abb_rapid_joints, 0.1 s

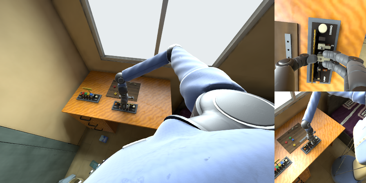R joints 73 39 -106 111 -70 -21 19, 589 -173 810, -1 0 -100, -78 63 1, 12, tips 0 -19 158, 15 16 160, -15 17 160. Torso joints 859. Base. Head -30 53. Camera 121 -44 1666, 52 -30 -80, -50 -87 0
MoveAbsJ [72.7,39.2,-105.9,111.1,-69.5,-21.5,18.7], vmax, fine, tool0;
g_MoveTo 12.5;
Set_thumb [0.0,-18.7,157.8];
Set_index [15.2,15.9,159.8];
Set_middle [-15.2,16.7,160.0];
Set_torso [858.6];
Set_base [0.0,0.0,0.0];
Set_head [-29.8,52.7];

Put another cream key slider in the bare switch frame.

MoveAbsJ [72.7,39.2,-105.9,111.1,-69.5,-21.5,18.6], vmax, fine, tool0;
g_MoveTo 0.0;
Set_thumb [0.0,-16.5,156.8];
Set_index [15.2,13.6,158.9];
Set_middle [-15.2,13.8,159.0];
